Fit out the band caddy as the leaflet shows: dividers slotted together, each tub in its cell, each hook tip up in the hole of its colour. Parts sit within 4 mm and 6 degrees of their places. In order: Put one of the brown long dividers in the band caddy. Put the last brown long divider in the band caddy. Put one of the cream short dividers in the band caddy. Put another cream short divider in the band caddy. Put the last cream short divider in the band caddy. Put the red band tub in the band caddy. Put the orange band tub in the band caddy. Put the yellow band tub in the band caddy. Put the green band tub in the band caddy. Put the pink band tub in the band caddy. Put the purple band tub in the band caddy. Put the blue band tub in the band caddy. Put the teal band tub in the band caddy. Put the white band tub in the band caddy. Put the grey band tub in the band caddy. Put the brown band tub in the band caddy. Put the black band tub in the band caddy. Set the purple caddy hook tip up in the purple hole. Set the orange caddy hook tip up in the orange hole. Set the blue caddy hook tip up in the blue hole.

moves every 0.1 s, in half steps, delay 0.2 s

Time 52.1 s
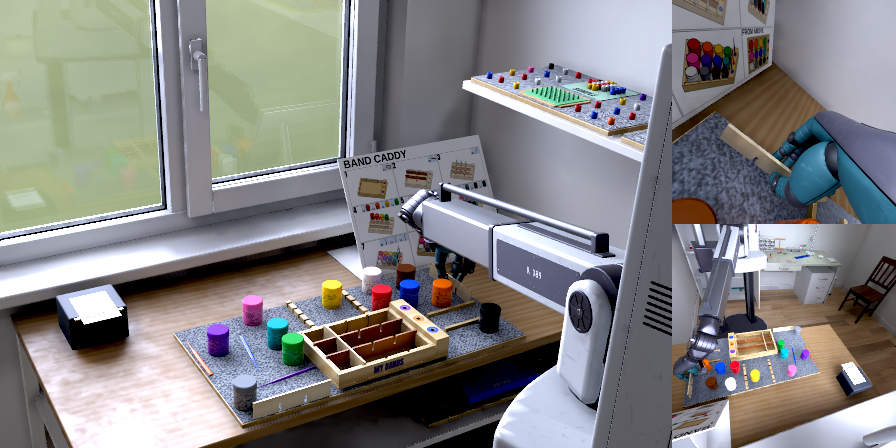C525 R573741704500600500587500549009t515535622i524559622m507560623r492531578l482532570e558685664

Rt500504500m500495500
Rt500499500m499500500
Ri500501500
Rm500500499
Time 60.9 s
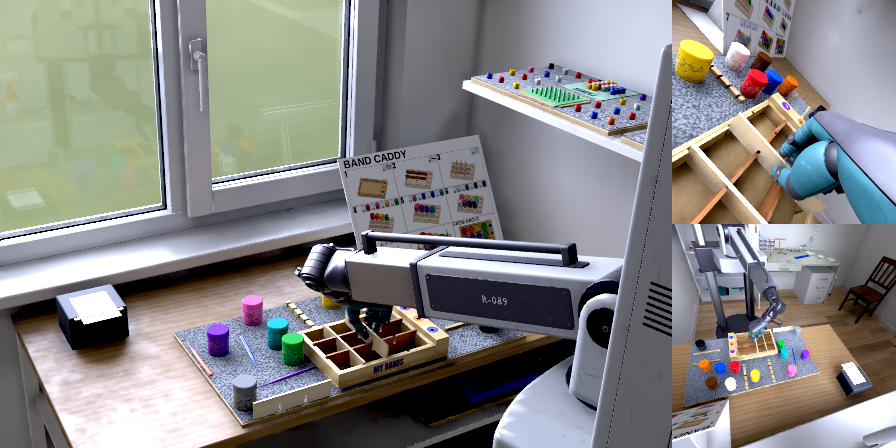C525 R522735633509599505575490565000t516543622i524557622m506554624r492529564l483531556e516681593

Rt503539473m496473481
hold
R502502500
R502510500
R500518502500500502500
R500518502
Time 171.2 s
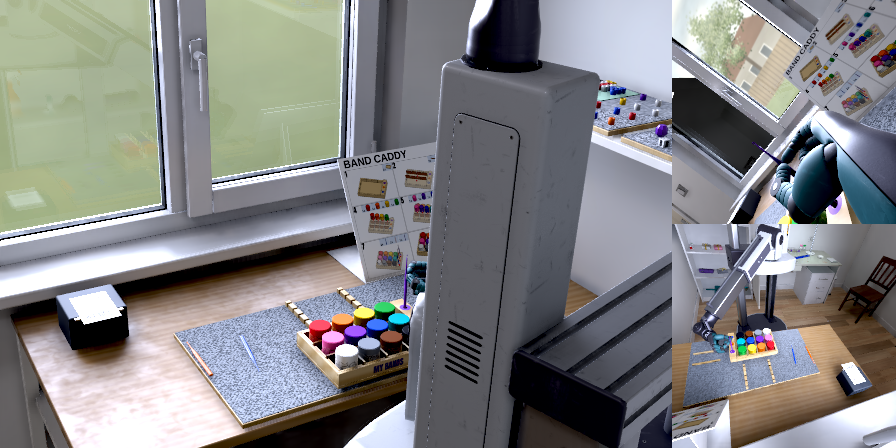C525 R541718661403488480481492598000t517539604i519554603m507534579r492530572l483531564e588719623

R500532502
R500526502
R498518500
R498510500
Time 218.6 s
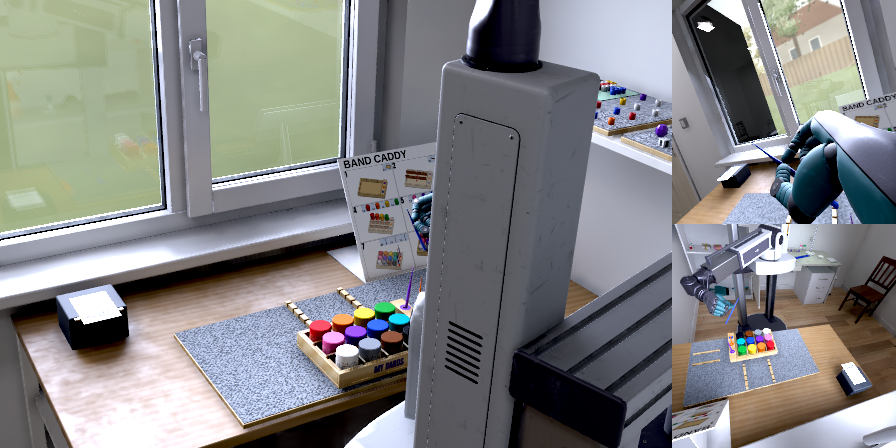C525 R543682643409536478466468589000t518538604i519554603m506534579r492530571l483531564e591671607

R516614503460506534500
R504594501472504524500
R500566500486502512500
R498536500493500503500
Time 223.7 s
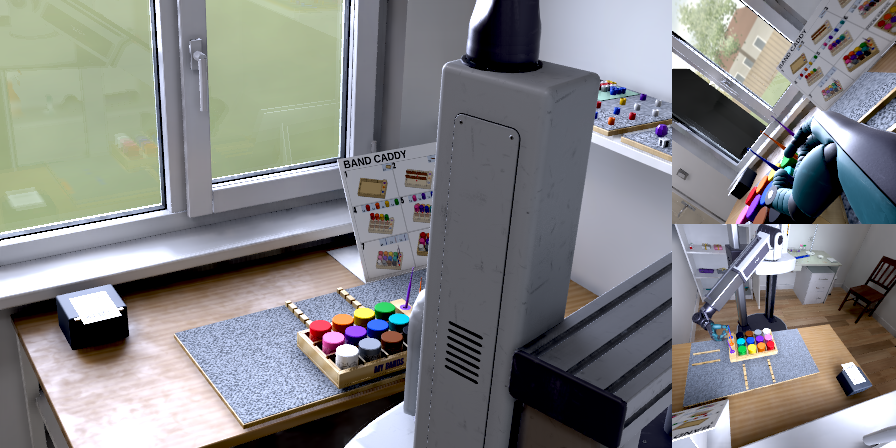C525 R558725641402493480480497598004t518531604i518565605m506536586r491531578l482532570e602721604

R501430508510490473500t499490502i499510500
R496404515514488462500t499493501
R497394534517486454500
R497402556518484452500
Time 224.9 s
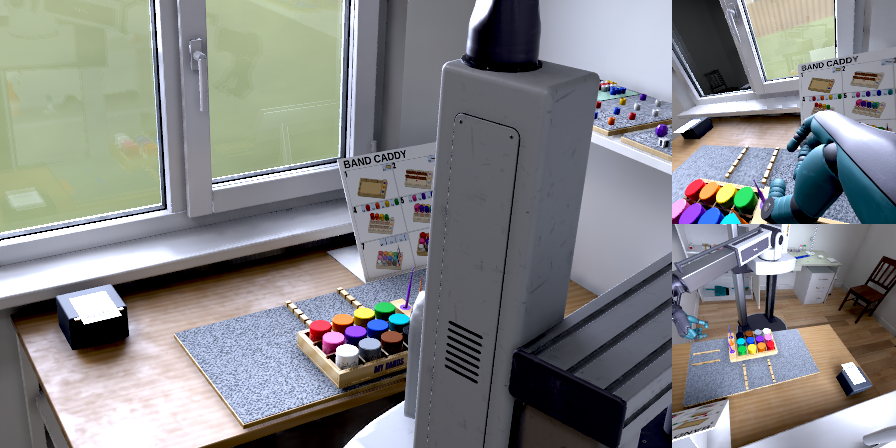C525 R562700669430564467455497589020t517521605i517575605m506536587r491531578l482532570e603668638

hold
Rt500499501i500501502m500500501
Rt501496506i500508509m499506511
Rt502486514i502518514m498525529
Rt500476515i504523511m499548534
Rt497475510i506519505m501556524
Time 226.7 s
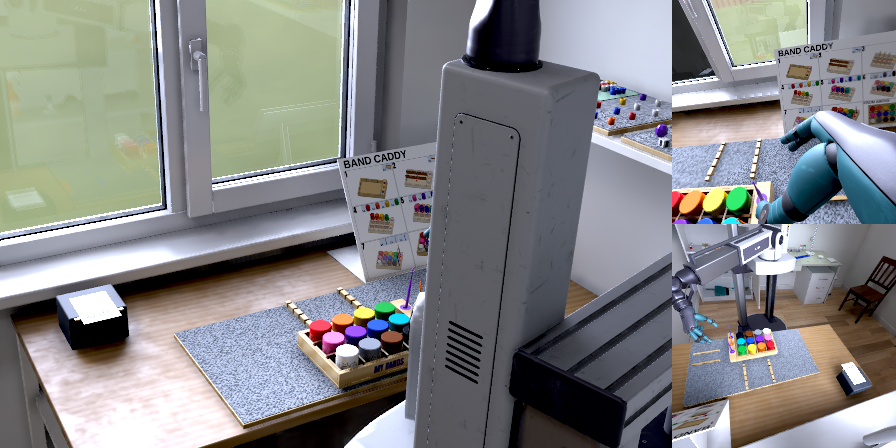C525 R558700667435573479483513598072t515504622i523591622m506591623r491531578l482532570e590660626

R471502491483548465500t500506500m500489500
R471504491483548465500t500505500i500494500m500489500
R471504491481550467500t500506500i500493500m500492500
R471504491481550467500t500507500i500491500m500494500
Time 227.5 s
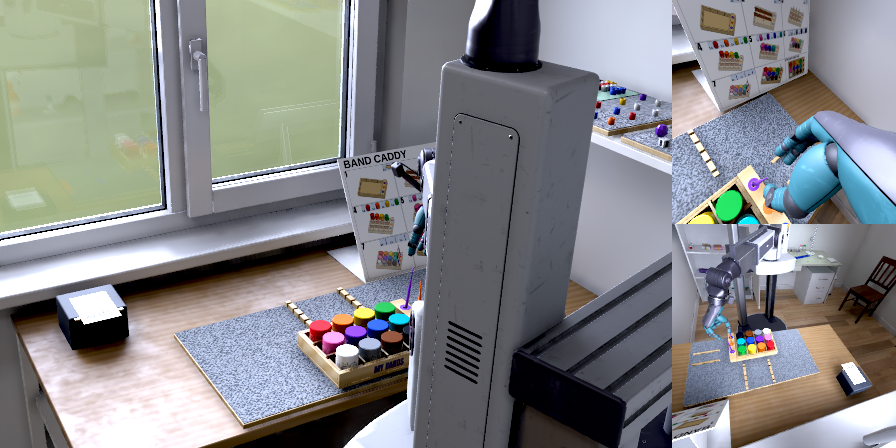C525 R548702663469595494562525574032t515521622i523569623m506568623r491531578l482532570e549648618

R480516497481550467500t500505499i500497500m500498499r500500499l501500500
R486522500481550467500t500503500i501500500m500500499r501500500
R491522503482544471500
R495516503485532477500i500501500l500500501
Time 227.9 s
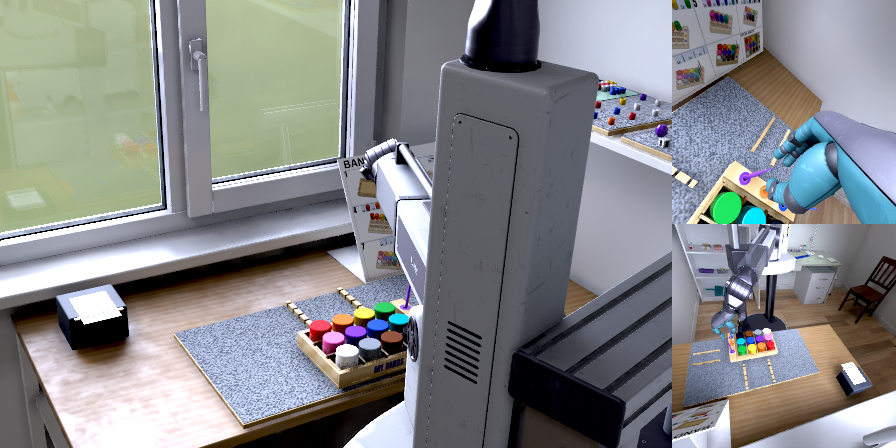C525 R544704662490599490589514543023t515528622i523566623m506566623r491531578l482532570e529650627

R496510501490520486500
R498506500495510493500r499500500
R500502500
hold
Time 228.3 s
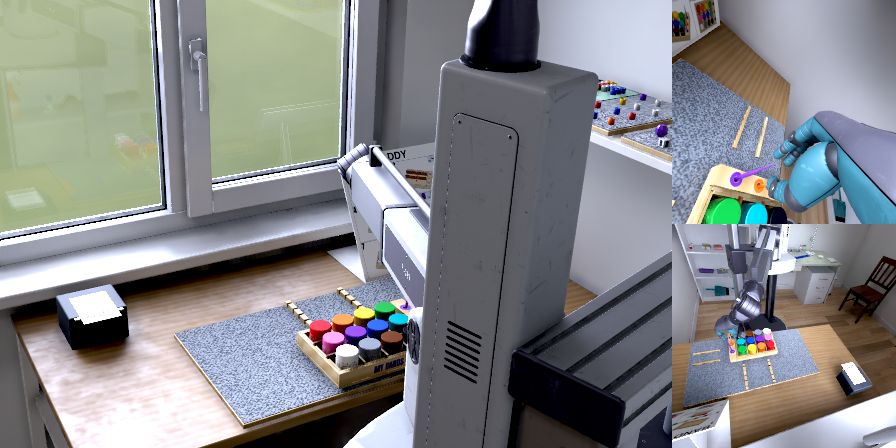C525 R544707662503598482598501519022t515529623i524566623m506566622r492532578l482532571e520656638

hold
hold
hold
R500500500
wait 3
R500516500
R500532500
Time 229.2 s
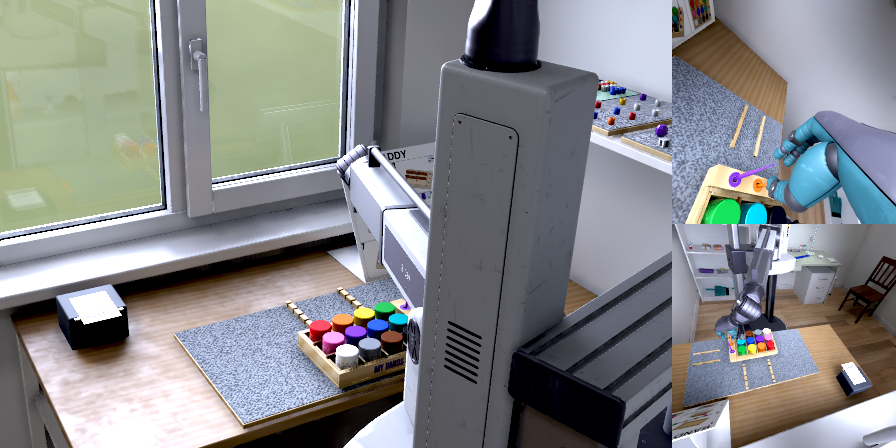C525 R544708662503598481599500517022t515529623i524566623m506566622r491532579l481532571e520656638

R498538500
R498540500
R498536500
R498528502
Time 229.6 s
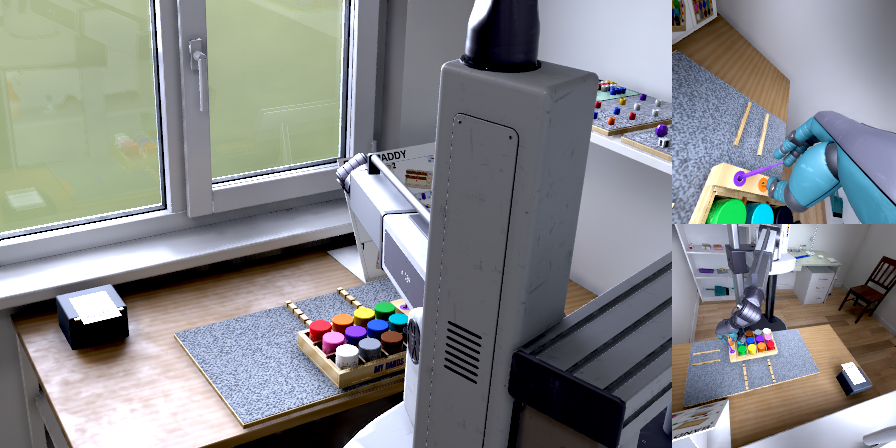C525 R544713662503598481599500517022t515529623i524566623m506566622r491532579l481532571e520661638

R494518499
R488508498
R484502497
R484500497
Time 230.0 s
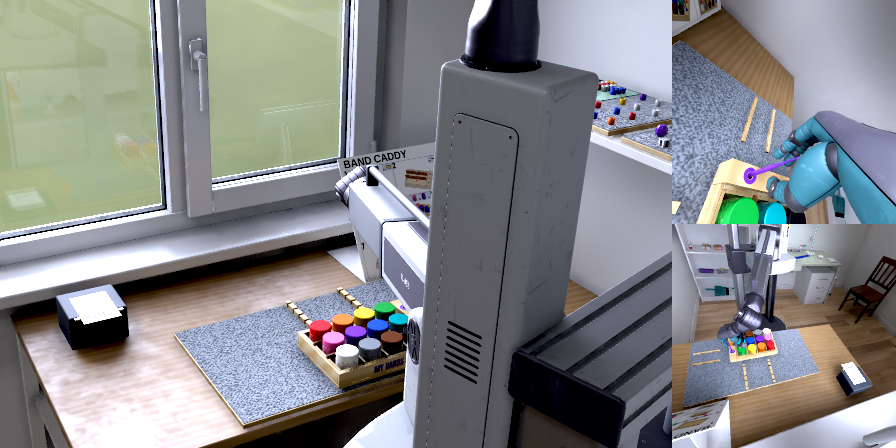C525 R543720662504598481599500517022t515529623i524566623m506566622r491532579l481532571e519667638

R486498498
R488498500
R488500500
R488500500
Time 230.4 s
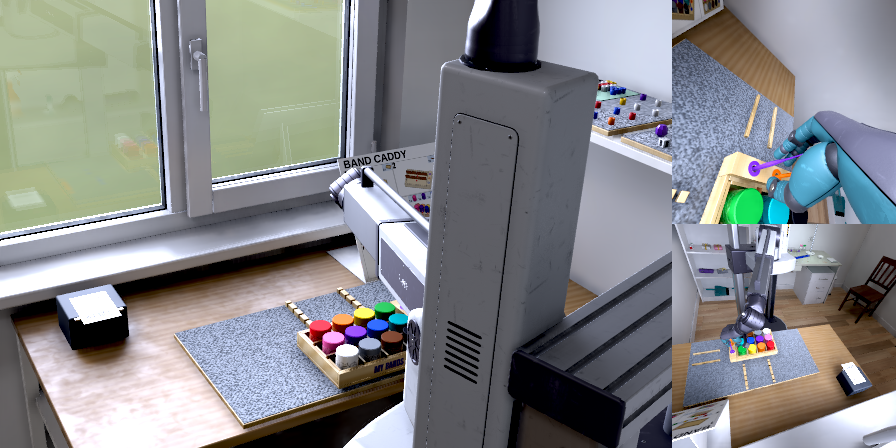C525 R541720661504598481599500517022t515529623i524566623m506566622r491532579l481532571e517667638

hold
hold
R508500501
R514500502
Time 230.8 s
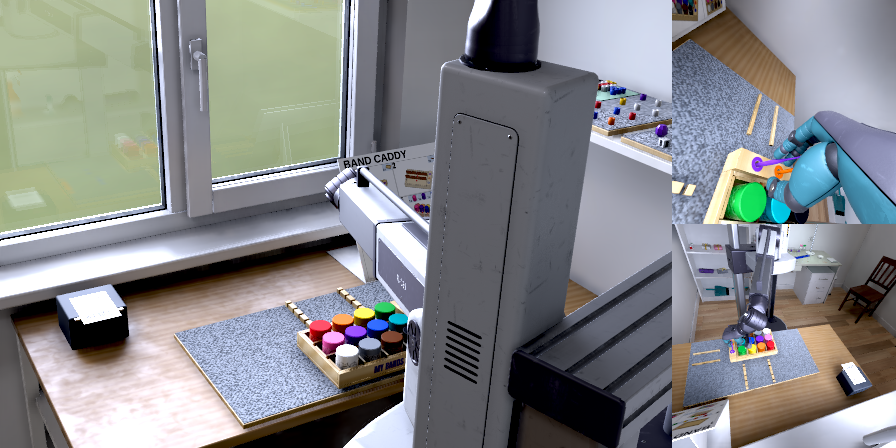C525 R538720661504598481599500517022t515529623i524566623m506566622r491532579l481532571e515667638

R510500502
hold
hold
R506492503
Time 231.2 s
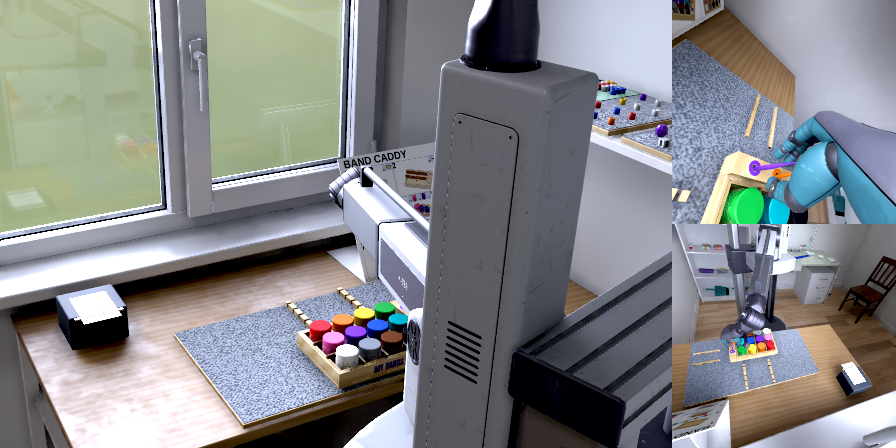C525 R541720661503598481599500517022t515529623i524566623m506566622r491532579l481532571e517667638

R514482504
R510468504
R502456500500498500500i500501500m500501501
R500450498504494503500t500496500i500505500m500505501
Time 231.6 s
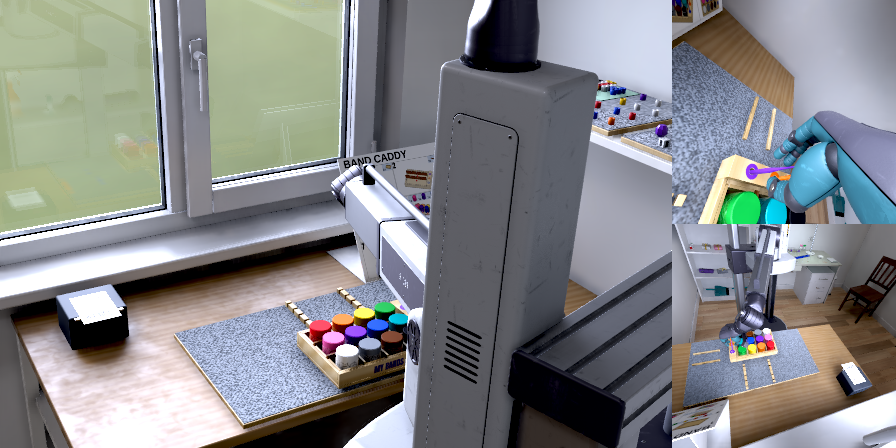C525 R542718662503598481599500517022t515529623i524566623m506566622r491532579l481532571e518665638

R502446498507488507500t500492499i500508499m500508500
R511438494516472515500i500508500m500508500
R521430485527460521500t500495500
R537434473531454523500
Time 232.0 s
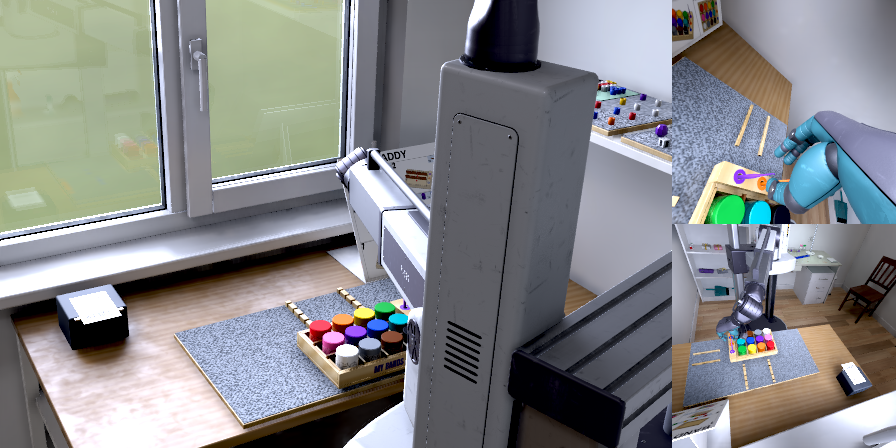C525 R543707662502599483598502522029t515525622i524570623m506570623r491532579l481532571e520656635

R554446466532452525500
R565464462532452527500
R571482459532452527500
R576492457532452525500
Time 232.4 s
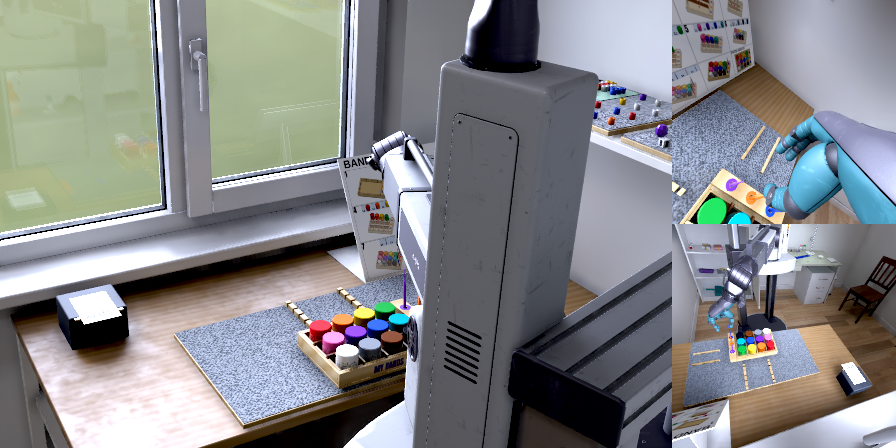C525 R550694657487599502584510554040t515520622i524575623m506575623r491532579l481532571e537643613

R578498456532454525500
R578502456532454525500
R573506461531456523500
R555514472525466520500
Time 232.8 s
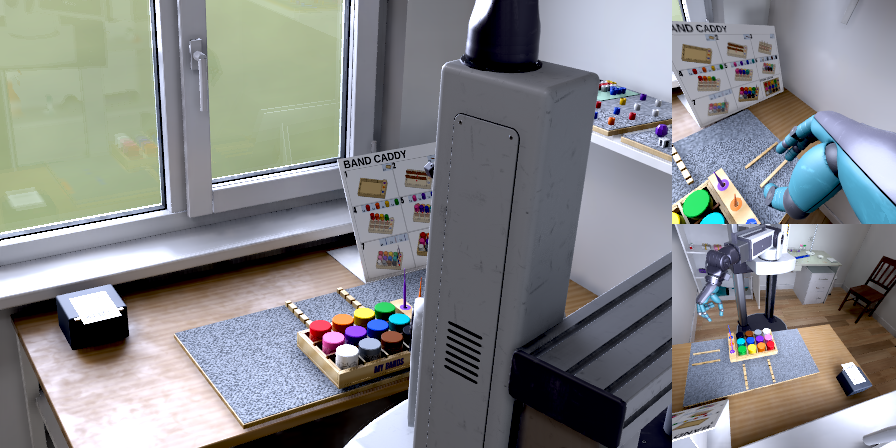C525 R565691648465592516557508582040t515520622i524575623m506575623r491532579l481532571e566645591

R533520485518476515500
R513514494509486507500
hold
hold
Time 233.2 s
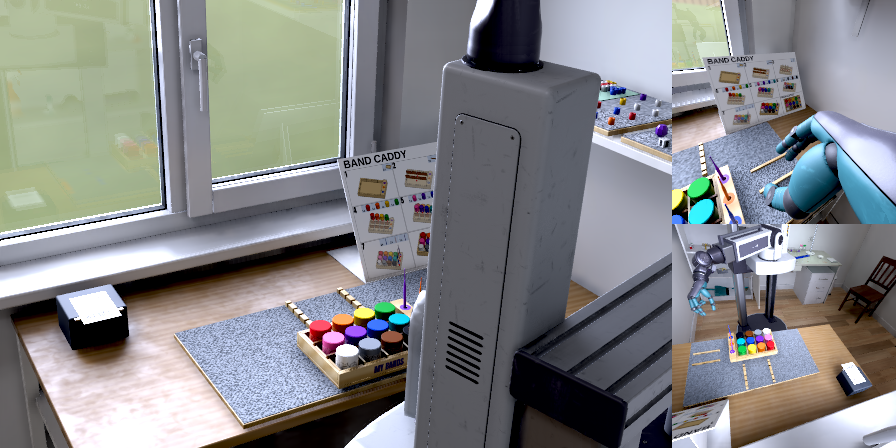C525 R577694642447582521533498594040t515520622i524575623m506575623r491532579l481532571e588653581

hold
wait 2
R496500501
hold
hold
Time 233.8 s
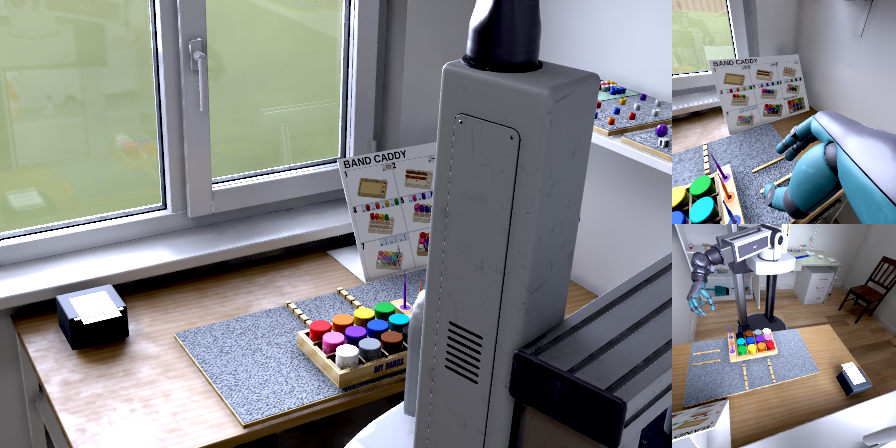C525 R578694642445581520531497595040t515520622i524575623m506575623r491532579l481532571e589654581

hold
R480504509493510493500t500506500i500494500m500496500
R463510518484522485500t500507500i500493500m500494500
R445514528475532476500t500507500i500492500
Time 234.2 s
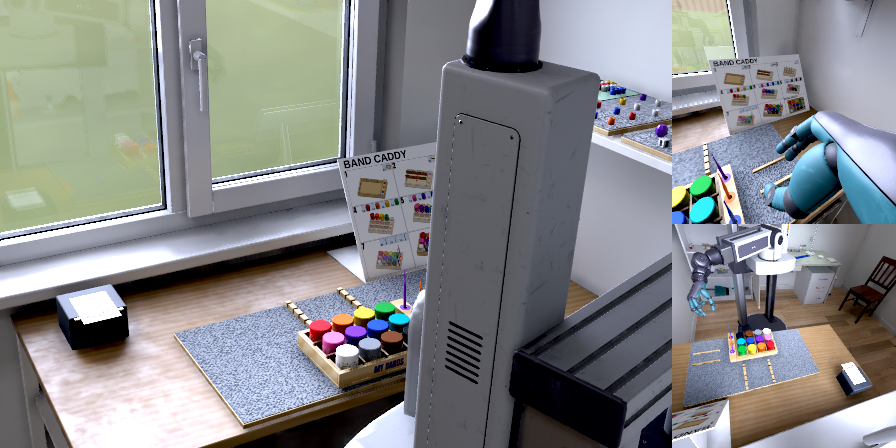C525 R577694642446582520532498595039t515521622i524575623m506575623r491532579l481532571e589654581

R432516536470540471500t500505500m500494500
R425518541469544469500t500504498i500496499m500497499r500499498l501500499
R422520542469546467500t500501500i500499500m500499500r500500499l501501500
R424518543467546466500m500499500
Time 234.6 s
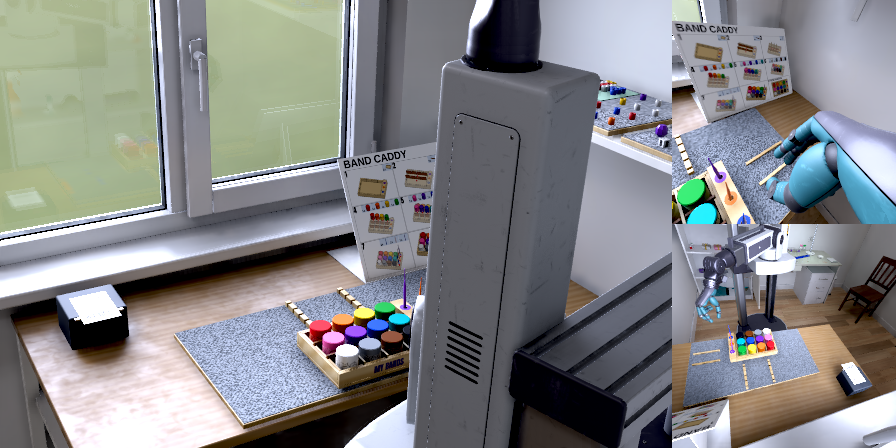C525 R565698648466593515555507583024t515528622i524567623m506568623r491532579l481532571e569650589

R426518543467546466500
R426518543467546466500
R431520540469544469500
R451526529474536476500
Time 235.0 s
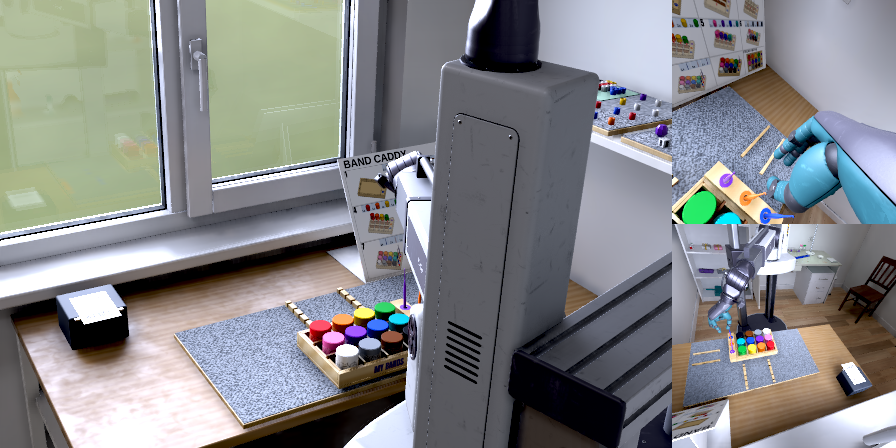C525 R551702657492600499582507557022t515529622i524566623m506566623r491532578l482533570e539649610

R477532515480524483500
R491522505489512490500
R498508500496504497500
hold
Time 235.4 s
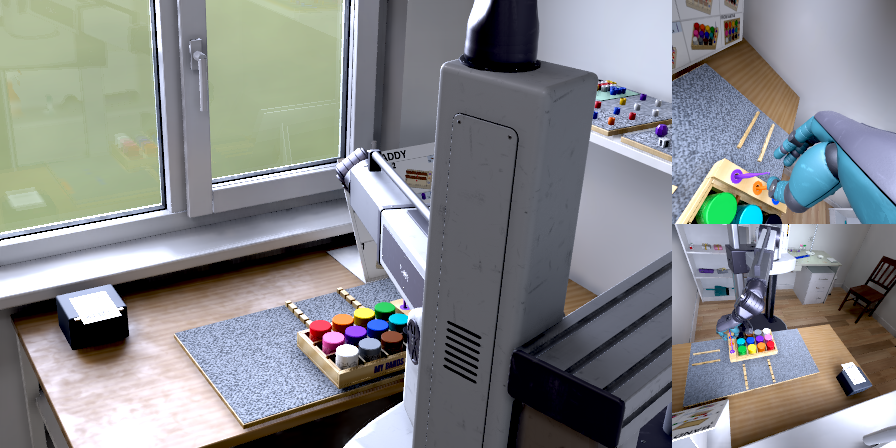C525 R543708661507598482594500535022t515529622i524566623m506566623r491532578l482533570e520656631

hold
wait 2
R500500502
hold
hold
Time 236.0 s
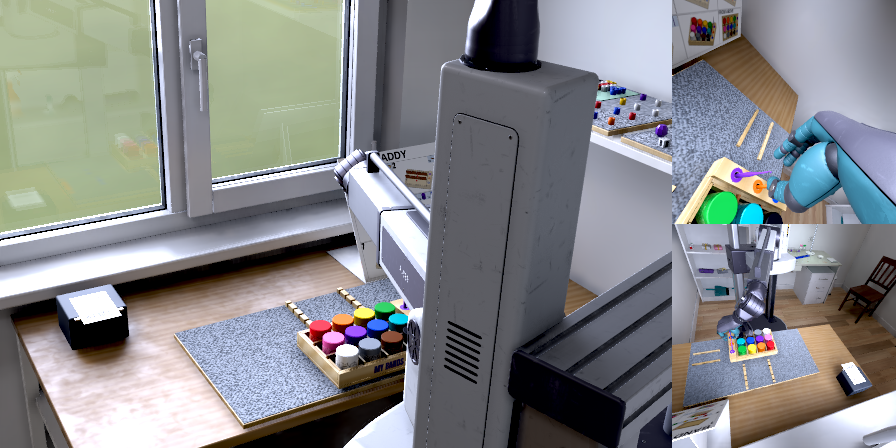C525 R543708661507598482594500535022t515529622i524566623m506566623r491532578l482533570e519657632

R500500500
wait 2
R500514500
R500528500
R500536500
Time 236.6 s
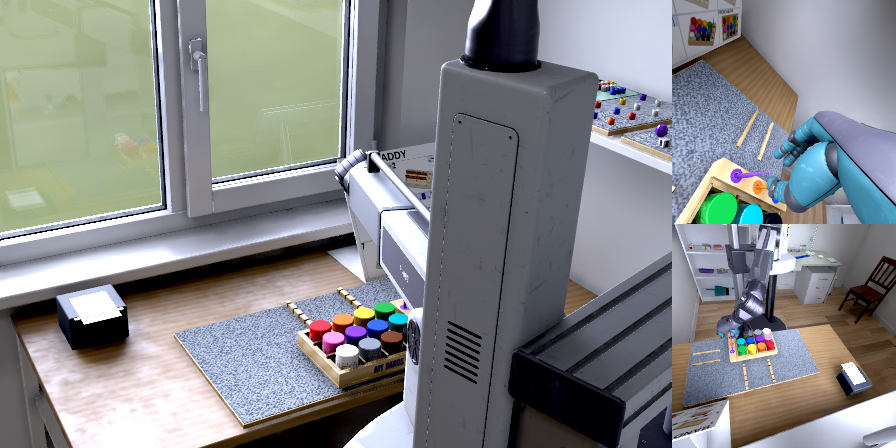C525 R543708661507598482594500535022t515529622i524566623m506566623r491532578l482533570e519657632

R498540500
R500534500
R502528500
R504518503
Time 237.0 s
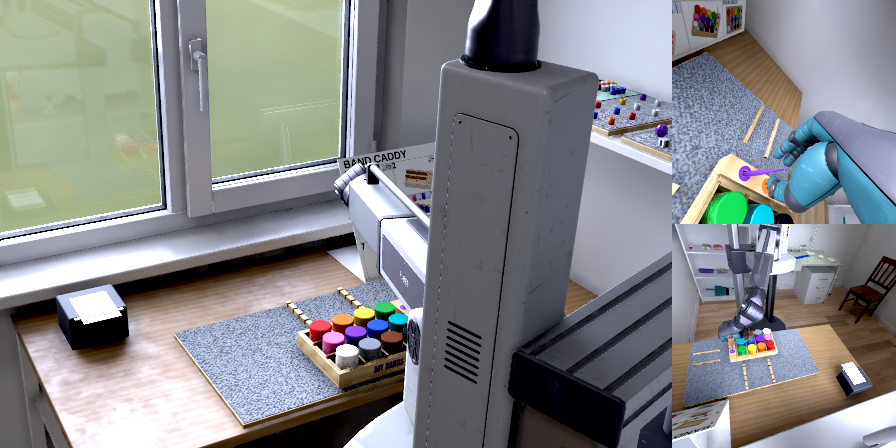C525 R543715661507598481594500535022t515529622i524566623m506566623r491532578l482533570e519663632

R505508505
R505502505
R505500505
R505500505
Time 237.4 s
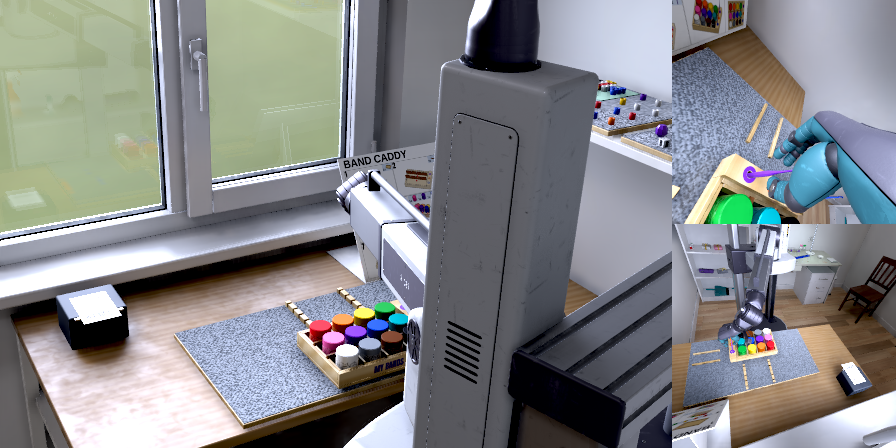C525 R544720661507598481594500535022t515529622i524566623m506566623r491532578l482533570e520667633

R504500503
R502500502
R502500502
hold
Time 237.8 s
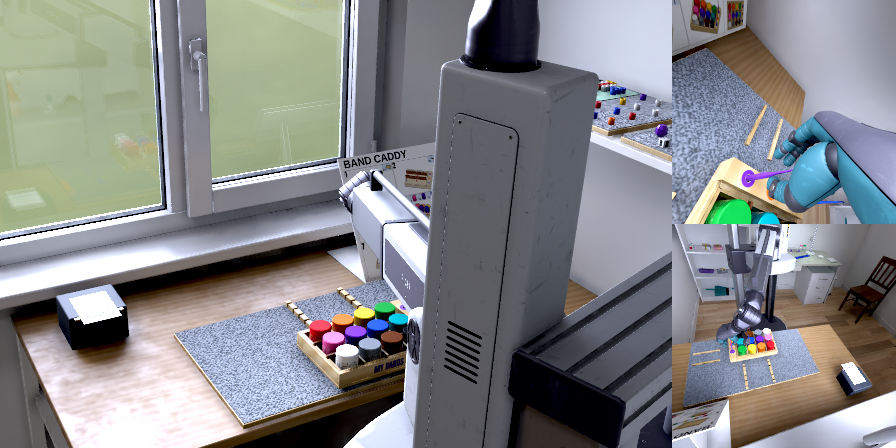C525 R545720662507598482594500535022t515529622i524566623m506566623r491532578l482533570e521667634

hold
R494498497
R491498494
R490498496
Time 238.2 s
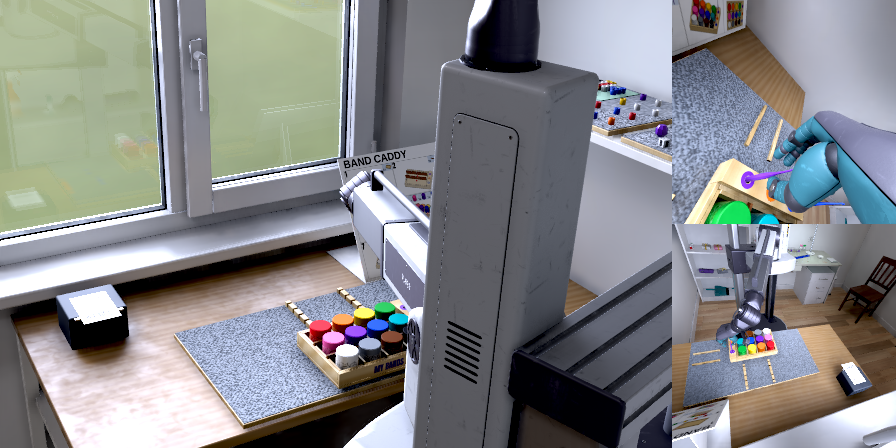C525 R546720662507598482594500535022t515529622i524566623m506566623r491532578l482533570e521667634

hold
hold
hold
R500498500
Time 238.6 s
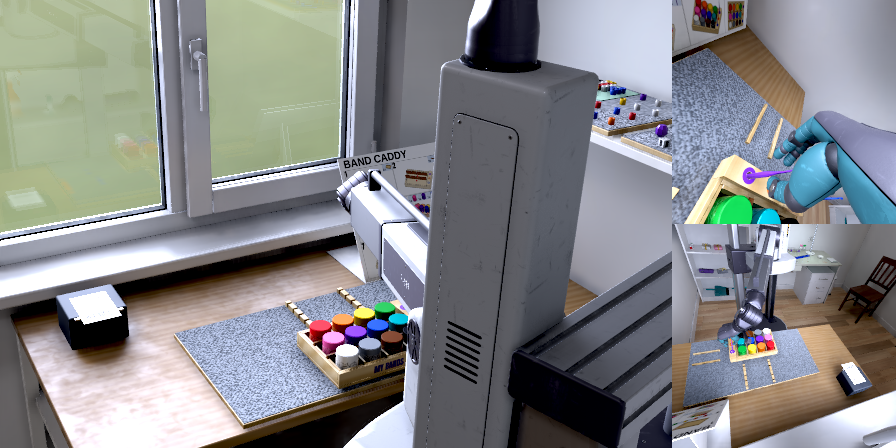C525 R544720662507598482594500535022t515529622i524566623m506566623r491532578l482533570e520667633

R498488500
R494476497
R494460497
R496448499
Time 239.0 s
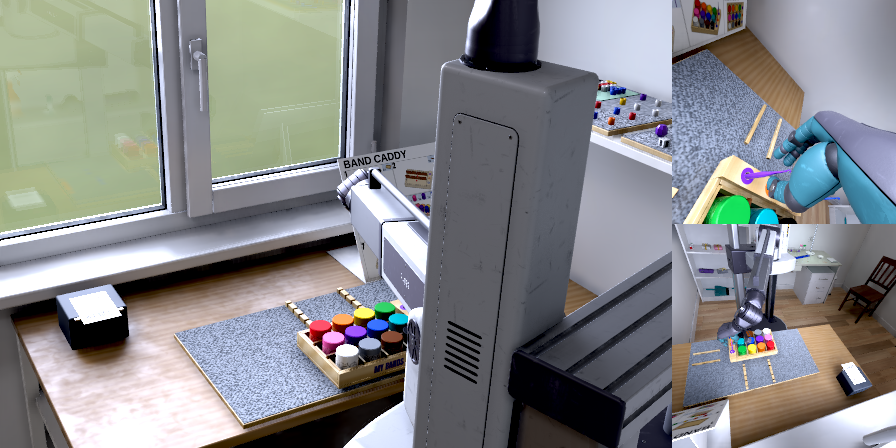C525 R544718661507598482594500535022t515529622i524566623m506566623r491532578l482533570e520666633

R498440500
R498438500
R498460500
hold
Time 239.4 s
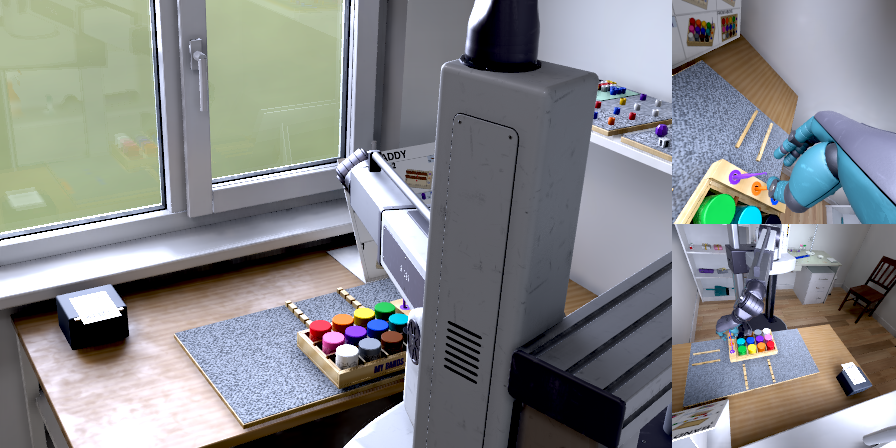C525 R543706661507598482594500535022t515529622i524566623m506566623r491532578l482533570e520656632

hold
hold
R498500502498486502500
R498500502498472502500
R500500502499456504500
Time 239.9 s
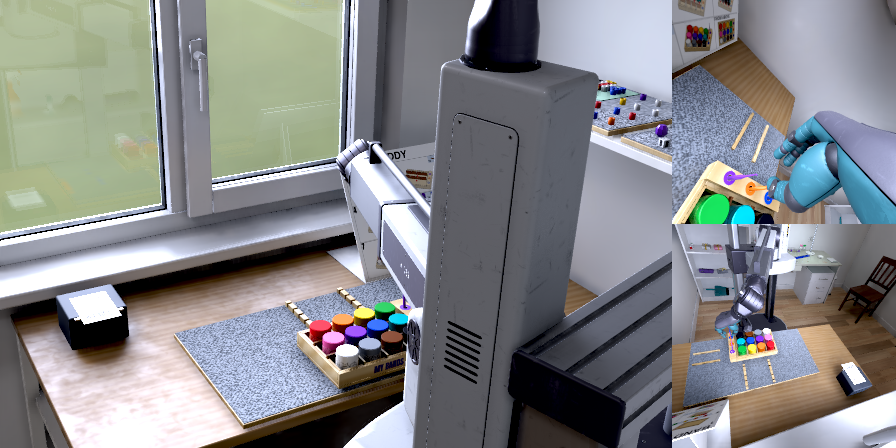C525 R543703661507598482594500535022t515529622i524566623m506566623r491532578l482533570e520652632

R498500502501444506500
R498500502501438508500
R498502502499436508500
R498504500501436506500
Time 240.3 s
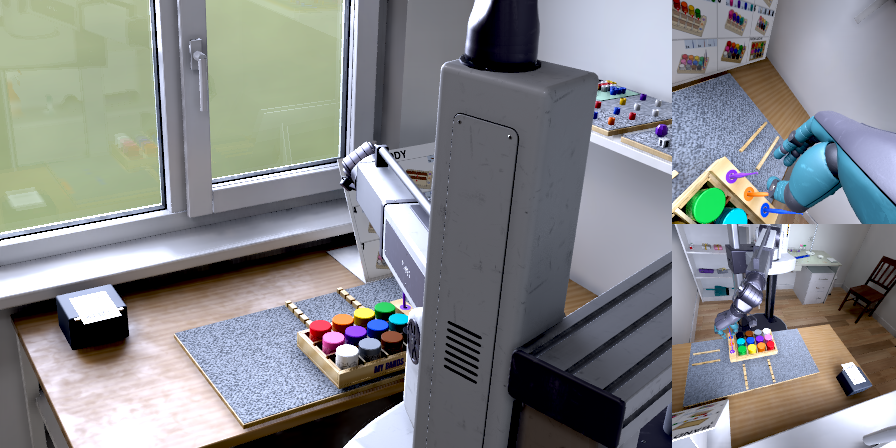C525 R543703661509598482582503557022t515529622i524566623m506566623r491532578l482533570e523651625

R498504500501436506500
R498502500501436508500
R500502500501436508500
R500504500501436506500
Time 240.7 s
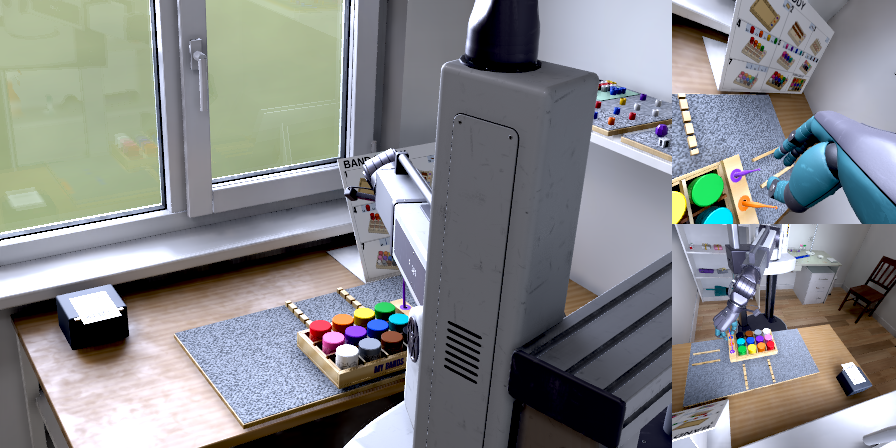C525 R543704662512598487541507591022t515529622i524566623m506566623r491532578l482533570e532651616

R500504500499436506500
R498504500499436508500
R498504500499436508500
R500504500499436508500
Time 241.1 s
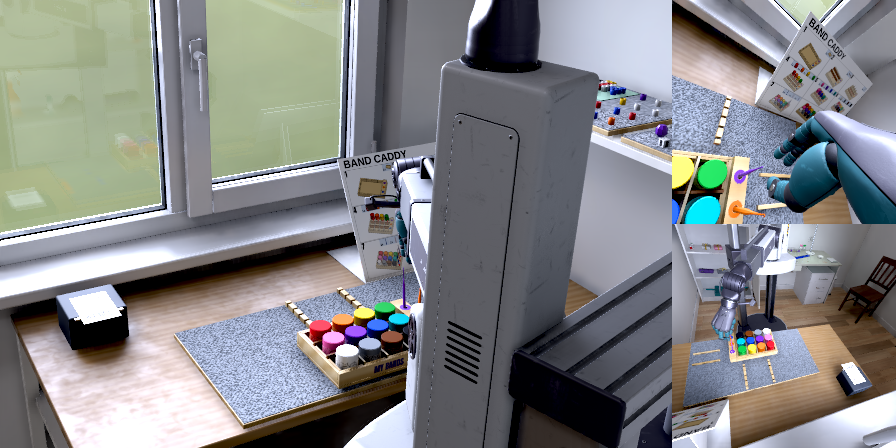C525 R543704662513599492494509599022t515529622i524566623m506566623r491532578l482533570e543651613

R500504502499436508500
R500504502499434508500
R500504500499434508500
R498506500499436508500
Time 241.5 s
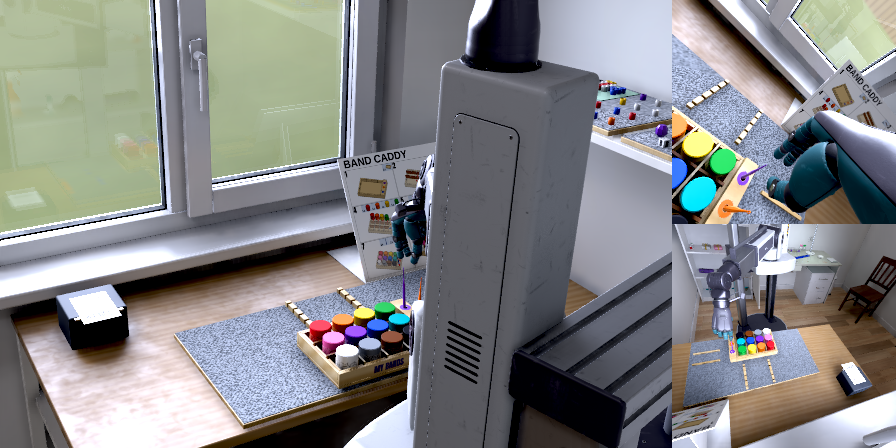C525 R543705662511599497448508585022t515529622i524566623m506566623r491532578l482533570e554652616

R498506500497436508500
R500504502497438508500
R500504502497444508500
R498504500497452506500
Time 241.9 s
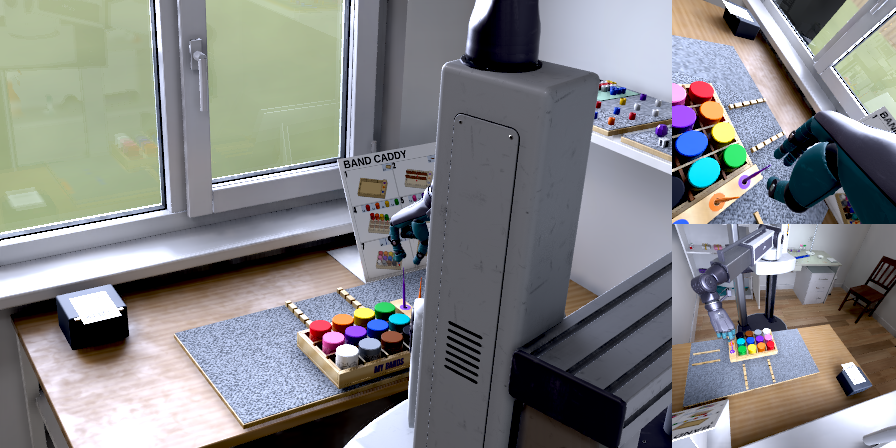C525 R543706662506600500414505551022t515529622i524566623m506566623r491532578l482533570e563653625

R498504500497460504500
R500502500499464504500
R500502502499468504500
R498502502498480502500
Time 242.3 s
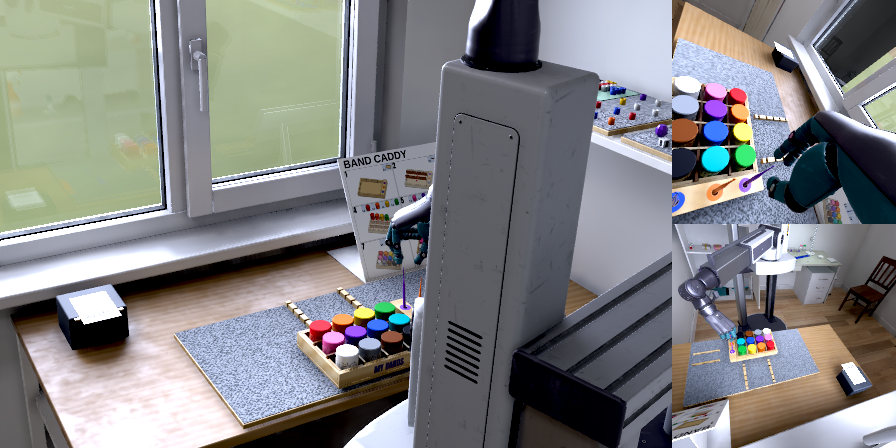C525 R543707662502600501401502516022t515529622i524566623m506566623r491532578l482533570e567655635

hold
hold
R500498500500500500500
hold
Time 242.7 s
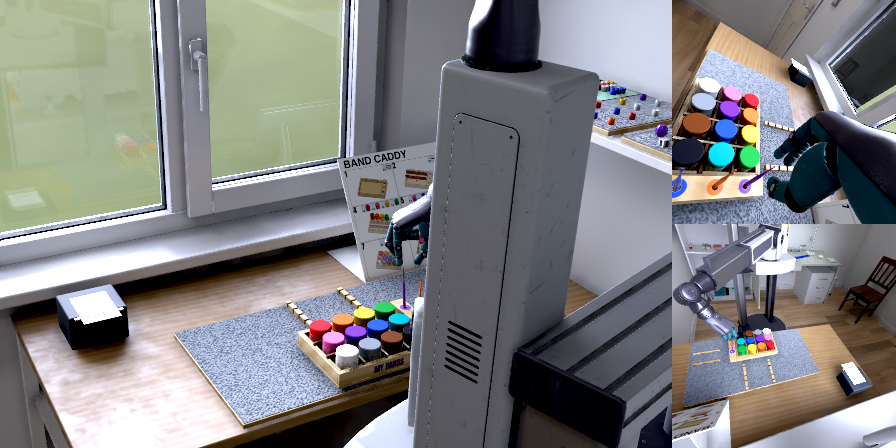C525 R543707662500600500400500501022t515529622i524566623m506566623r491532578l482533570e567656640

R498502502
R498518502
R498534502
R498540502
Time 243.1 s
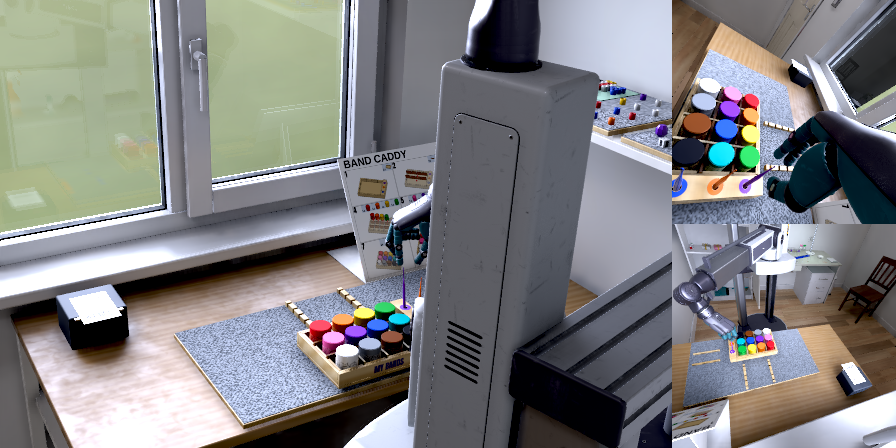C525 R543707662500600500400500500022t515529622i524566623m506566623r491532578l482533570e568656640

R498540500
R498536500
R500528500
R504518501
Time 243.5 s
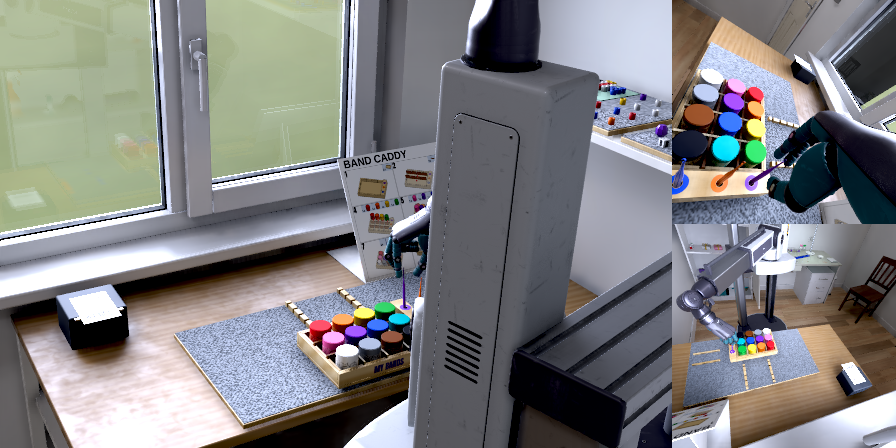C525 R543714662500600500400500501022t515529622i524566623m506566623r491532578l482533570e568663640

R508508501
R508502501
R508500499
R506500499
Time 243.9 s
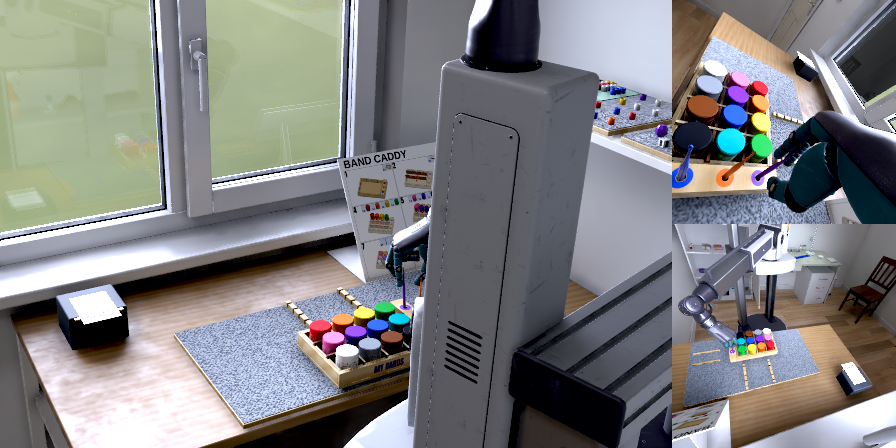C525 R544720662500600500400500501022t515529622i524566623m506566623r491532578l482533570e569666641

R504500501
R502500500
R502500500
R502498500
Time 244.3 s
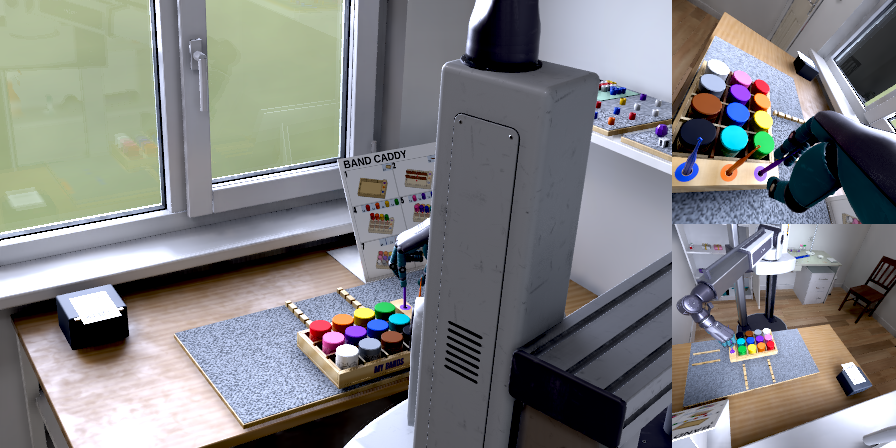C525 R546720662500600500400500501022t515529622i524566623m506566623r491532578l482533570e570667640

R502498500
hold
hold
hold
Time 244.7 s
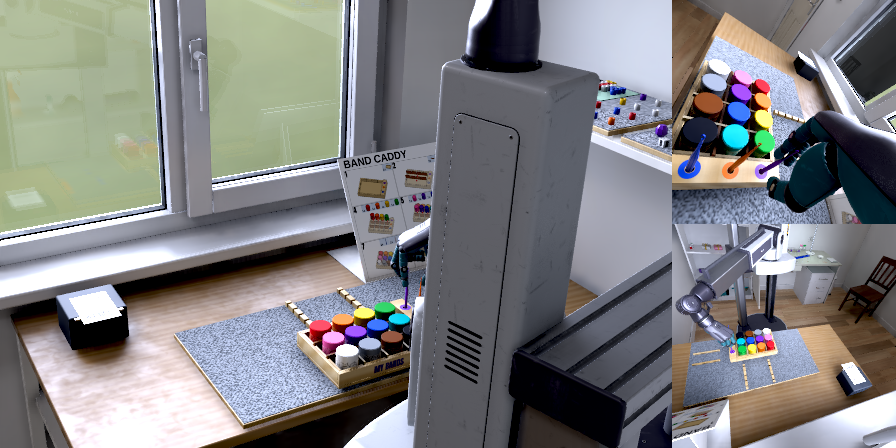C525 R547720662500600500400500501022t515529622i524566623m506566623r491532578l482533570e571666640

hold
hold
hold
hold
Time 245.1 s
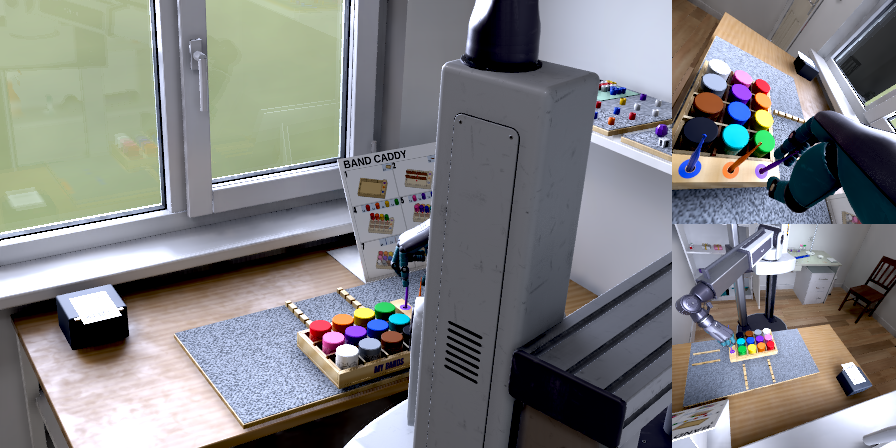C525 R547720662500600500400500501022t515529622i524566623m506566623r491532578l482533570e571666640

R492500501
R486500502
R486494500
R488486500
